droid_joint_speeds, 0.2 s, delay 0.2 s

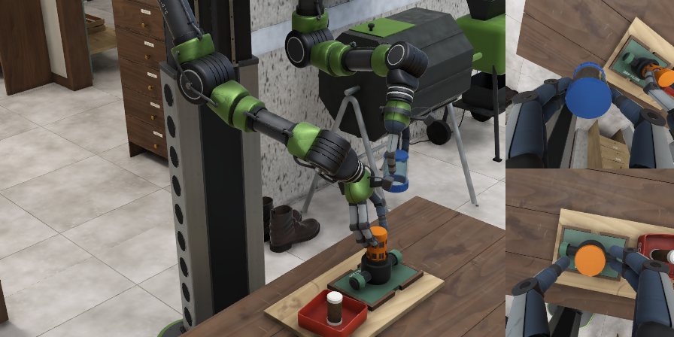R joints -25 19 61 45 -72 62, 561 88 942, 31 20 -93, 54 -84 0, 57, tips 0 -38 146, 12 36 147, -12 37 147. L joints 10 -10 114 34 -82 123, 440 223 1031, 0 0 -100, 66 -75 0, 48, tips 0 33 145, 12 -33 146, -12 -32 146. Torso joints 845. Base. Camera 1780 -792 1844, -81 39 -44, 45 89 -4

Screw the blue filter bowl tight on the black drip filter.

[0.22, -0.40, 0.77, -0.04, -0.21, 0.22, 0.54, 0.000, 0.000, 0.000, 0.000, 0.000, 0.000, 0.000, 0.000, 0.000, -0.13, 0.07, -0.07, -0.05, 0.06, 0.11, 0.74, 0.000, 0.000, 0.000, 0.000, 0.000, 0.000, 0.000, 0.000, 0.000, 0.000, 0.000, 0.000, 0.00]
